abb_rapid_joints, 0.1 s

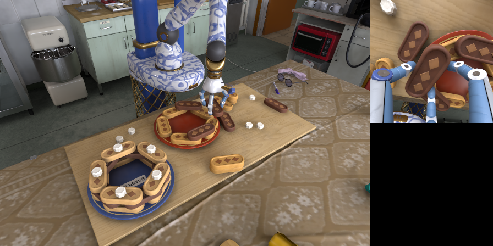R joints -35 37 -51 117 41 46 68, 461 -40 109, 0 0 -100, -33 -94 0, 67, tips 0 -43 147, 35 20 146, -35 20 147. Torso joints 512. Base. Camera 1100 -638 706, -64 45 -62, 58 81 -1
MoveAbsJ [-35.5,37.0,-51.2,117.2,41.4,45.7,68.0], vmax, fine, tool0;
g_MoveTo 67.0;
Set_thumb [0.0,-43.0,146.8];
Set_index [35.3,20.4,146.4];
Set_middle [-35.3,20.4,146.5];
Set_torso [511.5];
Set_base [0.0,0.0,0.0];

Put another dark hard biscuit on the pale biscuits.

MoveAbsJ [-33.0,38.7,-51.2,118.2,43.7,44.5,65.6], vmax, fine, tool0;
g_MoveTo 52.0;
Set_thumb [0.0,-35.9,145.8];
Set_index [30.1,14.9,145.4];
Set_middle [-30.1,14.9,145.5];
Set_torso [512.7];
Set_base [0.1,0.0,0.0];
